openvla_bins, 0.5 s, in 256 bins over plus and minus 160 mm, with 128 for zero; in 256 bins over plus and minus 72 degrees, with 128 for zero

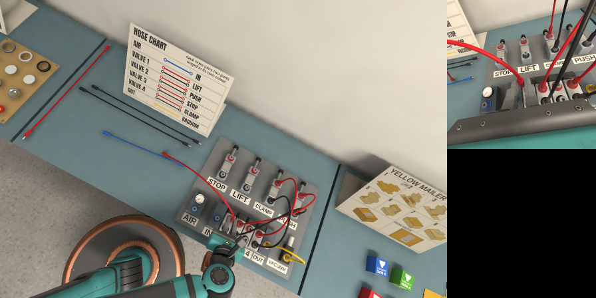R 26 249 795, 19 -47 86, 90 43 3, 14. Base. Camera 961, 17 -30 -94

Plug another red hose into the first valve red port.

130 132 144 128 128 128 0 128 128 128
